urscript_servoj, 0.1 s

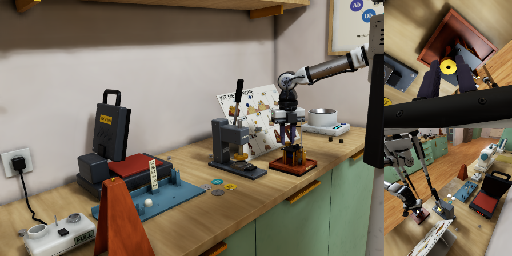R joints 55 109 -103 108 -75 72 60, 718 -25 102, 0 0 -100, -21 -98 0, 24. Torso joints 635. Camera -248 562 446, 95 -22 -24, -24 -97 -7
servoj([0.9676, 1.9016, -1.7921, 1.8924, -1.3111, 1.2637, 1.0551])
rq_move(199)
set_torso([0.635])

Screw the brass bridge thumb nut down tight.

servoj([0.9645, 1.9222, -1.8041, 1.8928, -1.2912, 1.2553, 1.3625])
rq_move(164)
set_torso([0.633])
